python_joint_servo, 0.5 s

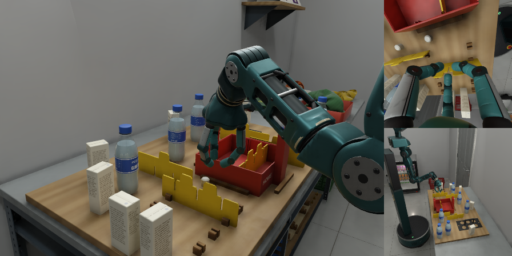R joints 42 1 117 -14 -74 -156, 351 -270 146, 12 -6 -99, -41 91 -10, 20, tips 0 -18 152, 16 9 152, -16 9 152. Torso joints 800. Base. Camera 265 352 434, 22 -92 -32, -97 -24 3
arm.servo_j([0.730, 0.019, 2.049, -0.245, -1.299, -2.728])
arm.gripper.move(0.020)
arm.move_thumb(0.000, -0.018, 0.152)
arm.move_index(0.016, 0.009, 0.152)
arm.move_middle(-0.016, 0.009, 0.152)
torso.move(0.800)
base.move(0.000, 0.000, 0.000)

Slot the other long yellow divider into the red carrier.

arm.servo_j([0.669, -0.067, 2.086, -0.120, -1.171, -2.884])
arm.move_index(0.015, 0.009, 0.152)
arm.move_middle(-0.017, 0.010, 0.152)
